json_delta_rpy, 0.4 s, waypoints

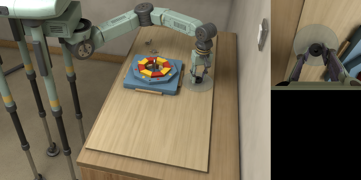R 793 -22 900, 0 0 -100, -97 -26 0, 39. Base. Camera 616 -1156 1771, -8 76 -65, 99 11 0

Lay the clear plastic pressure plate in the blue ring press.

{"arm": {"position": {"x": -16.0, "y": 1.8, "z": 51.7}, "grip": 0.25}, "base": {"forward": -0.2, "left": 0.0, "turn_left": 0.0}}
